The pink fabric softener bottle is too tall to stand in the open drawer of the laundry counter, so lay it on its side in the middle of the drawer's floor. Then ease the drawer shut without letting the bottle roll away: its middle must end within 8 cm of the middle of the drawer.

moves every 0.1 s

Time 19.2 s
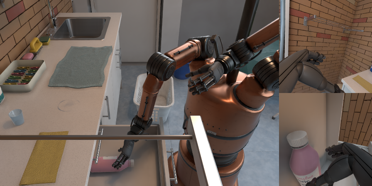C536 R479730426434575501498500400081t514491604i518590604m503590605r489591602e527620456 L545604406409542499508521597081t513510603i518411604m503411605r489410602e653551434

R540465499500500501500i500499500
R543467497
R545472494501500501500
R547478490500499501500
R549484485500499502500
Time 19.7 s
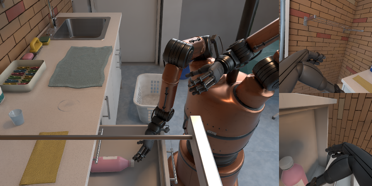C536 R506713423432573500499500400081t513490603i518589604m503590605r489591602e542603450 L545604406409542499508521597081t513510603i518411604m503411605r489410602e653551434

R549489482
R550493479500500501500
R549497477500500501500
R548499476e531500491
R548499475500500501500e515503495
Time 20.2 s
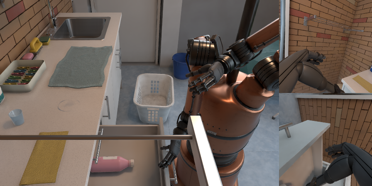C536 R533711411431572501499500400081t513490603i518589604m503590605r489591602e562600443 L545604406409542499508521597081t513510603i518411604m503411605r489410602e653551434

R547503476500499501500e503509496
R544510477500499501500e504518493
R533519481500500501500e504526491
R518530488500500501500e505533490
R504536494500499501500e504538491
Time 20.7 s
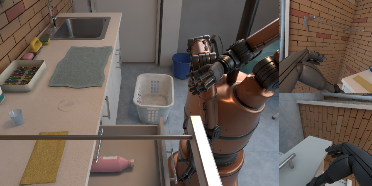C536 R550719402429571501499500400081t513490603i518589604m503590605r489591602e565611439 L545604406409542499508521597081t513510603i518411604m503411605r489410602e653551434

R496537498500499501500
R494531499
R495523500
R496514500
R498506500
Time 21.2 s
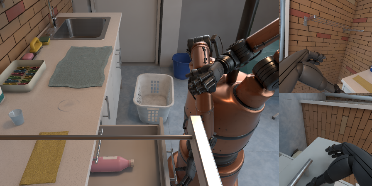C536 R548734401428570500500500400081t513490603i518589604m503590605r489591602e566625437 L545604406409542499508521597081t513510603i518411604m503411605r489410602e653551434

hold
hold
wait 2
R494499501
R487499501
R484500500
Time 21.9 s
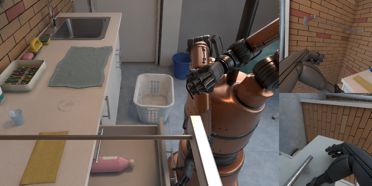C536 R544734401428570500500500400081t513490603i518589604m503590605r489591602e564625437 L545604406409542499508521597081t513510603i518411604m503411605r489410602e653551434

R483500500
R478500500r500499500
R469500501
R462501501
R458500501 L499500500
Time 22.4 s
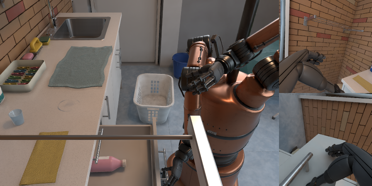C536 R531734401428570499501500400081t513490603i518589604m503590605r492592602e557625439 L545604406409542499509521597081t513510603i518411604m503411605r489410602e653551434

R456500501r497498501
R455500501r496497501
R454500501
R454500501r496496501
R454500501r496496501
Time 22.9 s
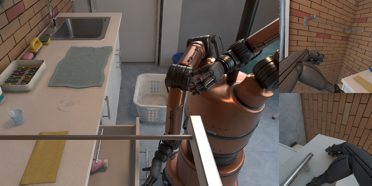C536 R508734401428570499501500400081t513490603i518589604m503590605r491592601e545626444 L545604406409542499508521597081t513510603i518411604m503411605r489410602e653551434

R455500501r496495501
R454500501
R454499502r496495502
R454499502r496495502
R455499501r497494502
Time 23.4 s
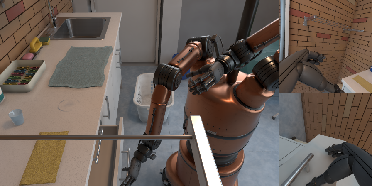C536 R485734401428570500501501400081t513490603i518589604m503590605r489592602e534629450 L545604406409542499508521597081t513510603i518411604m503411605r489410602e653551434

R456500501
R458500502r497494502
R462500502
R468500501
R474500501
